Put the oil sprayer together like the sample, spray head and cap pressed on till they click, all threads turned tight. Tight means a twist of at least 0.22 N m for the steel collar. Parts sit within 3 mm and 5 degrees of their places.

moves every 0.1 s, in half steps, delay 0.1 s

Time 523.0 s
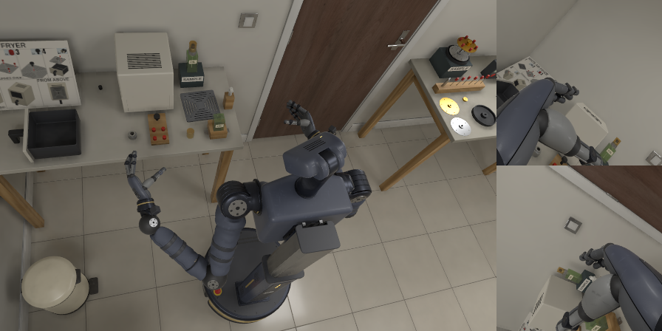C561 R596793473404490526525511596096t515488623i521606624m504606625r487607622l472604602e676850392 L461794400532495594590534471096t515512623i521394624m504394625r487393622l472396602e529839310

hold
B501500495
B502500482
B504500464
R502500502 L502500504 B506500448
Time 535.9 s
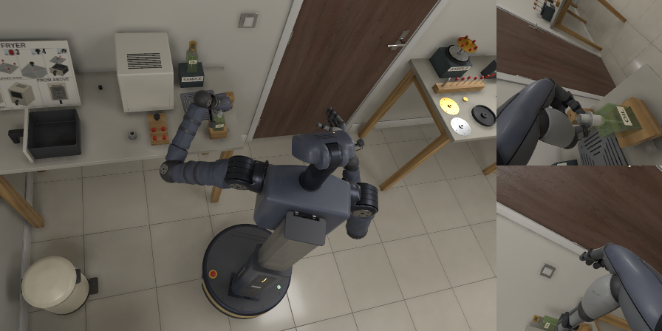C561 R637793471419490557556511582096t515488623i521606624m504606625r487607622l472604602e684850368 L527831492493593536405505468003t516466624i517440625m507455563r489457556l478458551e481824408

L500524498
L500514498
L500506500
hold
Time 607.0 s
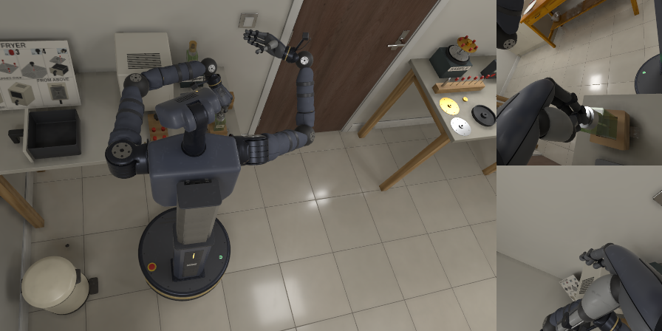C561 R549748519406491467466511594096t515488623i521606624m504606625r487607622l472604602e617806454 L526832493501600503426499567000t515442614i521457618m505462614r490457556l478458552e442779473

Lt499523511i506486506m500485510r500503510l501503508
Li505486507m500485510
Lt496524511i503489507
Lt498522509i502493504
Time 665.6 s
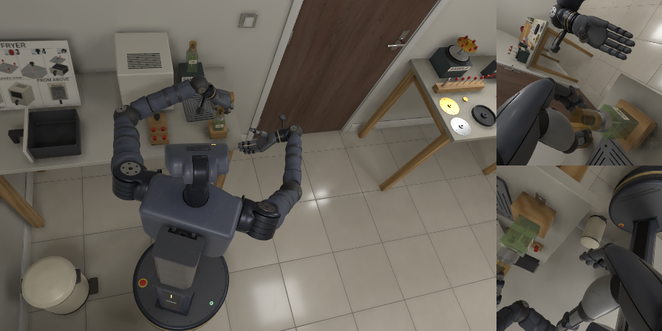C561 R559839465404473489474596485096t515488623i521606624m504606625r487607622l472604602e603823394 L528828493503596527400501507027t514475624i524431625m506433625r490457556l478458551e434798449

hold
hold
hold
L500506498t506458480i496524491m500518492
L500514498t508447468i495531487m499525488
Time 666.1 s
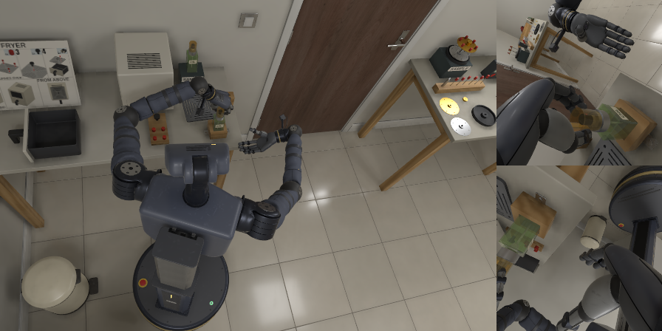C561 R559839465404473489474596485096t515488623i521606624m504606625r487607622l472604602e603823394 L528830493503596527400501507027t514475624i524431625m506433625r490457556l478458551e434799448

L500520498t509447467i496532486m499525487
L500526498t511447467i494532486m497527487
L498530500
L496534502t519447467i495530487
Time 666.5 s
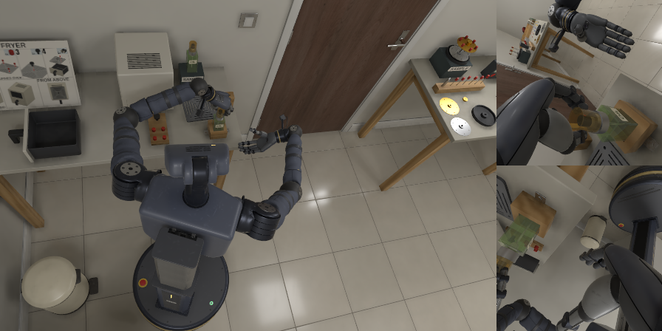C561 R559838465404473489474596486096t515488623i521606624m504606625r487607622l472604602e603823394 L528831492504596528400502507024t506473623i525434625m511432625r490457556l478458551e434800448

Lt517447468i496529488m494528486
L496532502
hold
hold
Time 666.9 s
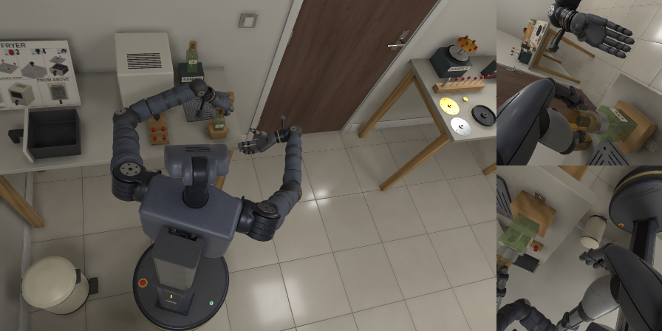C561 R559838464404473489474596486096t515488623i521606624m504606625r487607622l472604602e603823394 L528831492505596528400503507024t504472623i525434625m508432624r490457556l478458551e434800448

L496516504t517451473i495526490m498526488
L496504504t513463485i496518494m498519493e500488504
L498502504t505488497i497506498m502506498
Lt501505501i495500500m505495501
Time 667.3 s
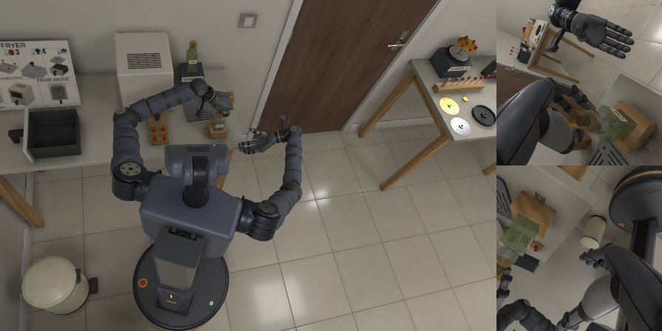C561 R559838465404473489474596486096t515488623i521606624m504606625r487607622l472604602e603824394 L528831492504596527400502507018t503469622i531435625m502436624r490457556l478458551e434799448

Lt500506501i497500500m503495500
L498504498t500506500i498499499m501494500
Lt501505500i499497500m501495500
Lt507511501i499491500m501492500r500500503l500501501
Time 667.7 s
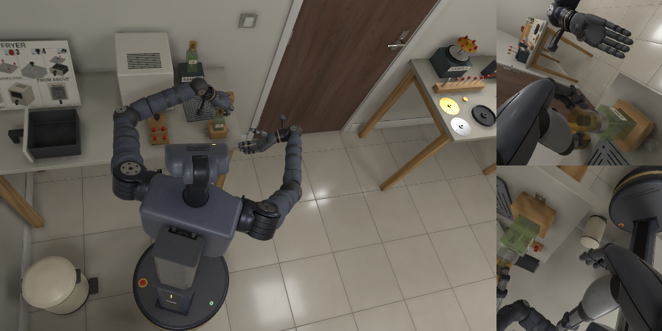C561 R559839465404473489474596485096t515488623i521606624m504606625r487607622l472604602e603823394 L528831492503596527400501507028t503474622i527431625m506430625r490457556l478458551e434798448

Lt509508502i498491501m500496501r500501504l501502505
Lt508504501i498497500r500502507l500501504
Lt505499501r500501504
L500498500r500499503l500500502
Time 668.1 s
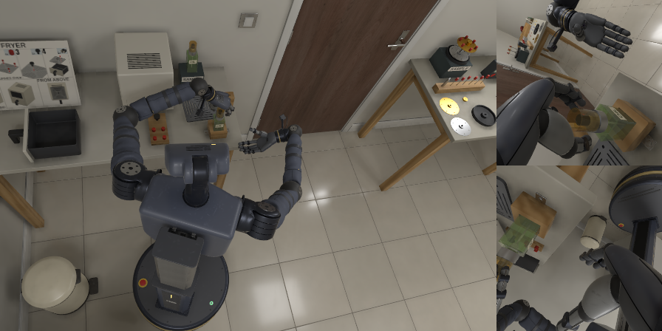C561 R559839465404473489474596485096t515488623i521606624m504606625r487607622l472604602e603823394 L528831492503596527400501507045t510483624i525423625m507424625r490458560l478460554e434798448

L500488500t502499501r500500502
L500476500r500500502l501500502
L500472500t501500500
L502470498r500501501l500500502
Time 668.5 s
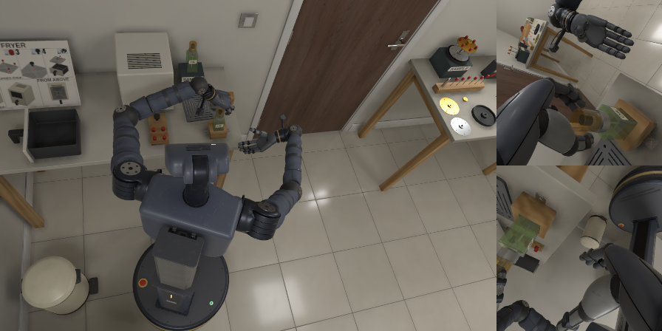C561 R559839465404473489474596485096t515488623i521606624m504606625r487607622l472604602e603823394 L528830493503596527400501507042t514482625i524425625m507425625r490459564l478460557e434797448

L500470498r500501501l500500501
L500474500498500500500t500495500i500503500m500505500r500501501l501501502
L500484502490500501500i500504500l501501501
L500494502484500503500t500495500i500504500m500505500
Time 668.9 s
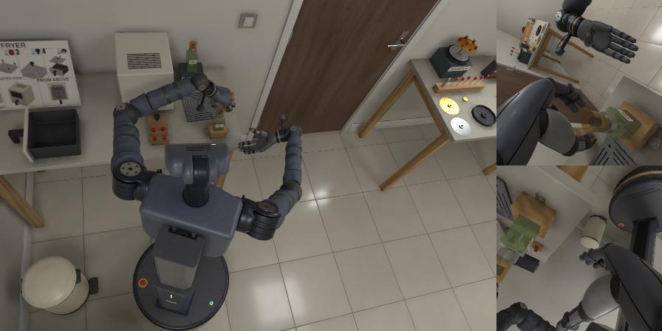C561 R559839465404473489474596485096t515488623i521606624m504606625r487607622l472604602e603823394 L528823492503596526400501507040t515481624i524425625m507426625r490460566l478460559e434795449

L500500502482500503500t500495500i500504500m500505500
L502500500486500501500t500496500i500504500m500505500
L502500498492500501500t500495500i500504500m500506500
Lt500495500i500504500m500506500
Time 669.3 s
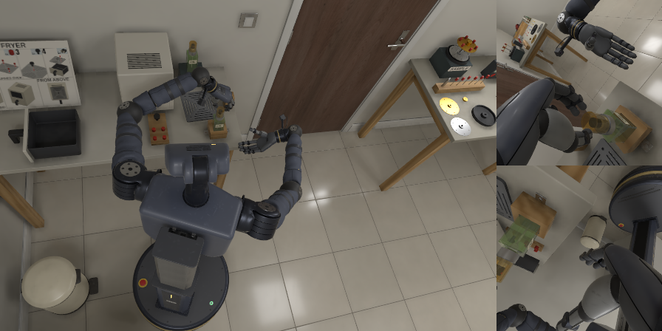C561 R559839465404473489474596485096t515488623i521606624m504606625r487607622l472604602e603823394 L528822492502599515400501507027t515474625i524431625m507433626r490460566l479461560e438794450

L498508500t500495500i500504500m500506500
L498516500t500495500i500504500m500506500
L500520500t500495500i500504500m500506500
L500520500t500495500i500504501m500506500
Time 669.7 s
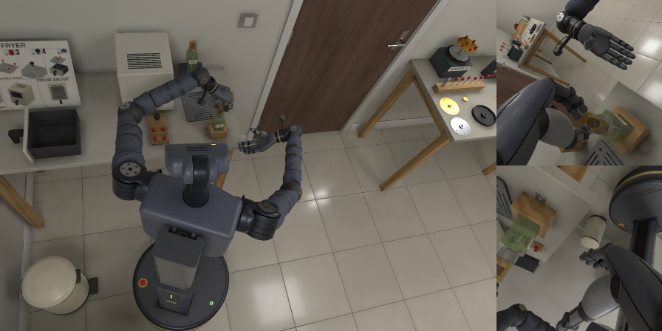C561 R559839465404473489474596485096t515488623i521606624m504606625r487607622l472604602e603823394 L528823492501599514400500507017t515469625i524435625m507440626r490460566l479461560e438794450

L498526500t500499499i500504500m500506499
L498534502i500505500m500505500
L496534504t501499499i500507500
Lt501491498i499502499m499501499
